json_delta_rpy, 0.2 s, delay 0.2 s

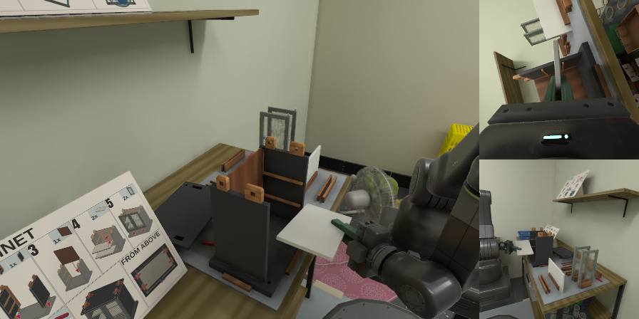R 256 174 132, 83 -55 -13, 1 24 -97, 8. Base. Camera 179 752 614, 46 -75 -48, -86 -51 -2

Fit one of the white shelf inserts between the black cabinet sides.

{"arm": {"position": {"x": 26.6, "y": -0.6, "z": -1.2}, "rotation": {"roll": -0.5, "pitch": 0.5, "yaw": -0.1}, "grip": 0.00}}
